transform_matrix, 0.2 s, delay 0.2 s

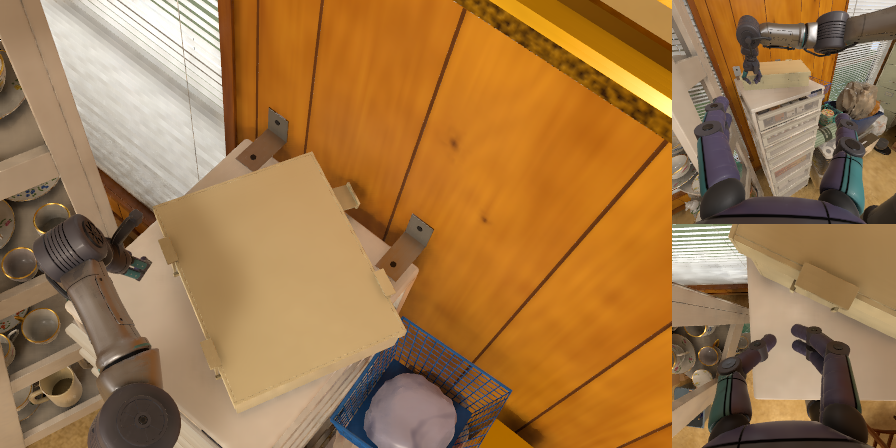R 509 -239 61, 31 -28 -91, -66 -75 0, 12, tips 0 -12 96, 8 11 97, -8 11 97. L 284 70 161, 28 -96 -7, -95 -27 -14, 83, tips 0 50 96, 8 -49 97, -8 -49 97. Camera 58 -375 1032, 45 -14 -88, -11 -99 10
right matrix: 0.680 -0.662 0.315 0.509 -0.600 -0.749 -0.281 -0.239 0.422 0.002 -0.907 0.061; gripper: 0.012; thumb: 0.000 -0.012 0.096; index: 0.008 0.011 0.097; middle: -0.008 0.011 0.097
left matrix: -0.111 -0.952 0.285 0.284 -0.105 -0.274 -0.956 0.070 0.988 -0.136 -0.070 0.161; gripper: 0.083; thumb: 0.000 0.050 0.096; index: 0.008 -0.049 0.097; middle: -0.008 -0.049 0.097

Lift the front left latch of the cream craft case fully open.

right matrix: 0.680 -0.662 0.314 0.519 -0.600 -0.749 -0.280 -0.265 0.421 0.002 -0.907 0.097; thumb: 0.000 -0.013 0.096; index: 0.008 0.012 0.097; middle: -0.008 0.012 0.097
left matrix: -0.112 -0.952 0.285 0.284 -0.105 -0.273 -0.956 0.071 0.988 -0.137 -0.070 0.161
